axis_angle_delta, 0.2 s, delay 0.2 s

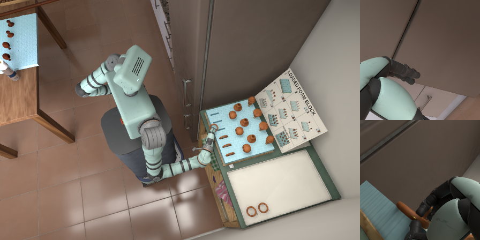R 387 -231 883, 65 55 -53, 40 34 85, 2, tips 14 27 90, 16 47 92, 6 36 62. L 82 384 692, 17 29 -94, -98 8 -16, 81, tips 13 10 103, 18 -89 104, 3 -90 105. Base. Camera 9 -649 2216, 15 39 -91, 90 -43 -3

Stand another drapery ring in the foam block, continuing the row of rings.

right position: 0.0 -0.1 0.7; gripper: 0.0; thumb: 0.1 0.4 -0.1; index: 0.1 -0.3 -0.1; middle: 0.0 0.0 -0.5
left position: 0.0 0.0 0.0
base: 0.0 0.0 0.0
